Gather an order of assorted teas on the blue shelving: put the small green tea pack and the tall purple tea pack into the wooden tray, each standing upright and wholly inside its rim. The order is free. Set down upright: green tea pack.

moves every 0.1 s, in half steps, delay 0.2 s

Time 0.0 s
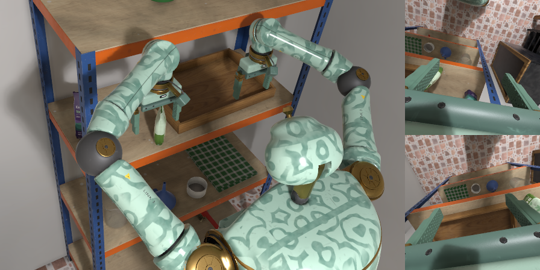C544 R563726538500600500417500444110e630690515 L492714477499600500417499445110e467675412

hold
R500502500 L500502498
R500510500e500504498 L500510500e500506498
R500520498e502510498 L500520500e500516500
R500530498e502520500 L500530500e496530504
R500538500e502528502 L500538500e491544505
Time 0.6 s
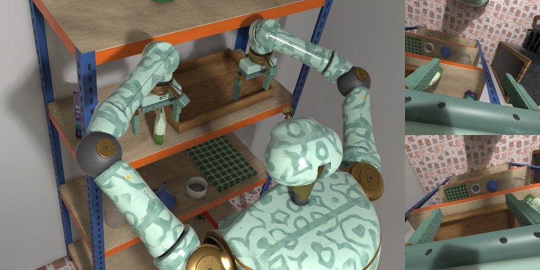C544 R563729538500600500417500444110e630692515 L492717477499600500417499445110e467676412

R500548500e502536504 L500548500e487556509
R500554500e503542506 L498554500e487556507
R500550500e503542506 L498550502e492544503
R500544500e501540506 L498546502e496534500
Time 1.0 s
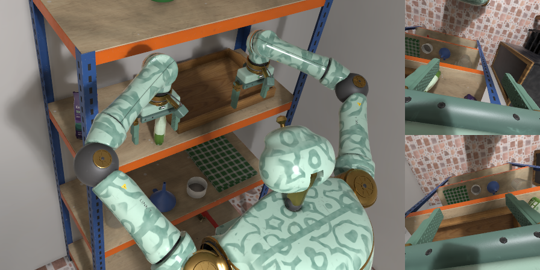C544 R563739539500600501417500444110e631699516 L491727478500600500417499445110e464687413

R500540498e501538506 L498544502e496534502
R500542498498500500500e501538506 L498548504498500498500e493542507
R500540500e501538506 L500544502e491544507
R500542500e501538506 L502542498500500500500e489548507
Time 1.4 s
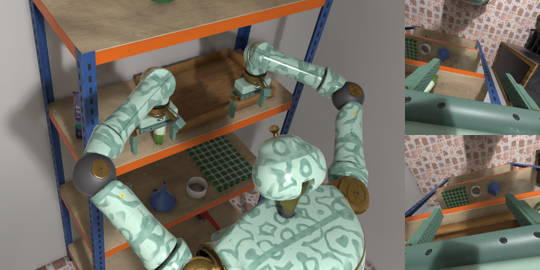C544 R563748539500600500417500444110e631708517 L491737479500600499417500445110e463695414

R500544500e501540508 L500544498e487550507
R500540498e501540508 L498548502498500500500e489550511
R500538500e501538508 L497548508e491548513
R500538500e501536506 L495550509496500498500e492548515
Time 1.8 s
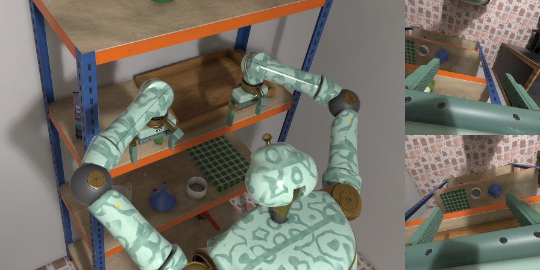C544 R563758539500600500417500444110e632716519 L491747479500600499417499445110e461706416

R502542500e503540508 L493560511496500498500e490554517
R502542498e503542508 L493558509496500498500e488554517
R500540498e501538508 L493556509496500498500e488552517
R500536498e501536508 L495552509496500498500e490548515
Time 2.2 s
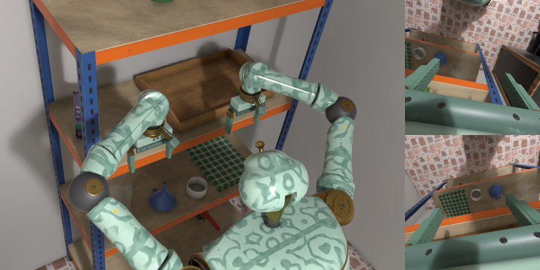C544 R563767539500600500417500444110e632725520 L489759481502600496417499445110e458717419

R500536498e501536508 L495554509496500498500e490550517
R500540500e501538508 L493556511496500498500e490552517
R500542498e503540508 L492562513496500498500e488556519
R500542498e503540508 L493562511496500498500e488556519
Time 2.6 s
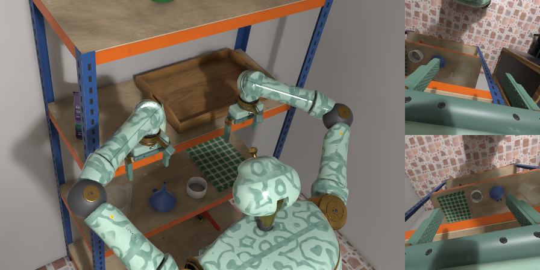C544 R563775539500600500417500444110e633732522 L488771484504600493417499445110e456728423

R502540498e503540508 L493560511494500497500e488556519
R502536498e503540508 L493556509494500495500e488556519
R502528496e501536508 L495546509e490550517
R500518496 L495532506e492534513
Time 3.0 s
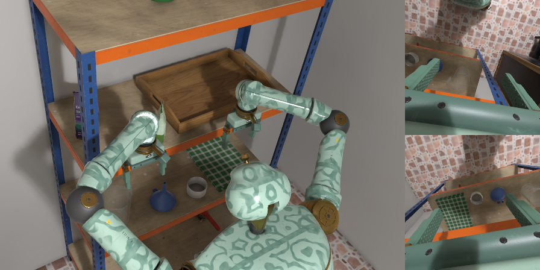C544 R563784539500600500417500444110e633741524 L486784486506599489417499445110e454740427

R500508496502500500500 L498516502498500500500
R502500496
hold
hold
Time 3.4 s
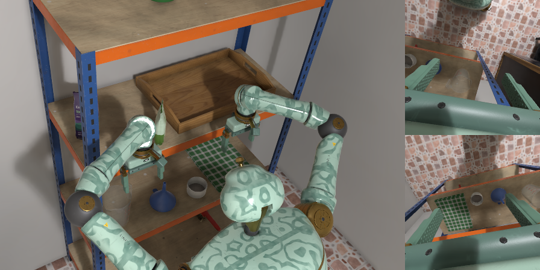C544 R563786538500600501417501444110e634744524 L485788487507599488417499445110e453744428

hold
hold
R476494499493514507500
R450490498488528515500
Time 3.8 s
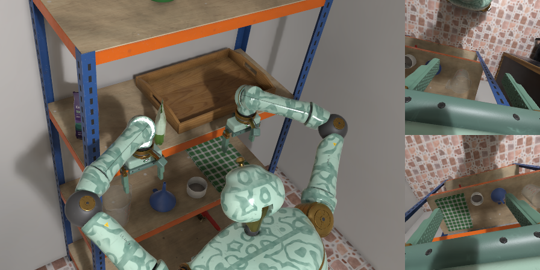C544 R563786538500600501417500444110e634744524 L485788487507599488417499445110e453744428

R436486499482540520500
R436482499477548524500
R440478499475550527500
R446476500473552527500
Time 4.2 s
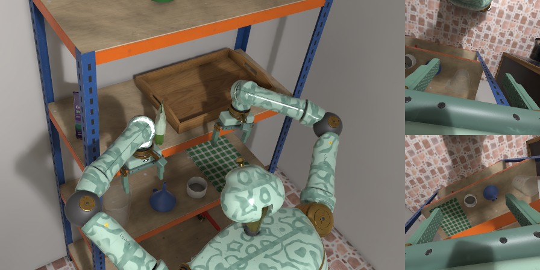C544 R551783538486598490406483470110e628743526 L485788487507599488417499445110e453744428

R452474501471552527500
R456472501469550527500
R460472502467548527500
R462472502465548526500
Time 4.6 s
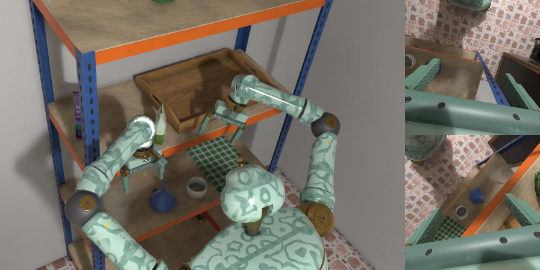C544 R540778538462590479408463511110e629745526 L485788487507599488417499445110e453744428

R464474500465548526500
R466474500465548524500
R466474502463548522500
R463476504461548522500
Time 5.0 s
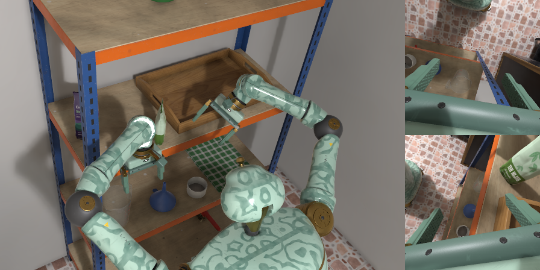C544 R532773538438575475427457552110e633748527 L485788487507599488417499445110e453744428

R462478502461546522500
R464480502462546520500
R461482504460548518500
R459484504462546518500
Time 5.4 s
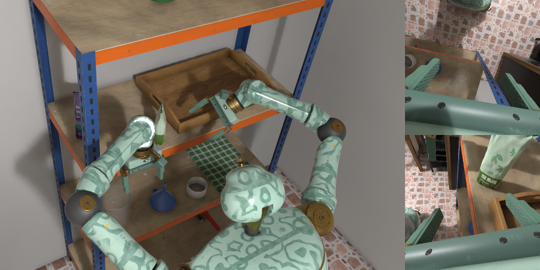C544 R524768539421558481457468584110e636750526 L485788487507599488417499445110e453744428

R459486504464544514500
R464488502466538512500e491468489
R470490503473532511500e489464487
R478492502479526508500e489470489
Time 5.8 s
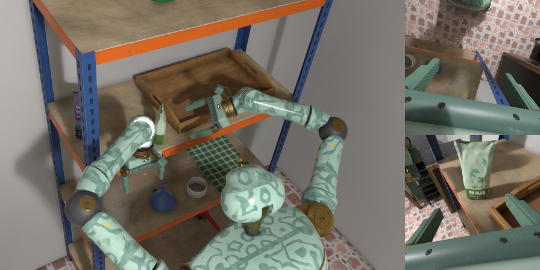C544 R516765540411546494488491599110e635746525 L485788487507599488417499445110e453744428

R488494501490514503500e493482493
hold
R500500500500502500500
R502500500
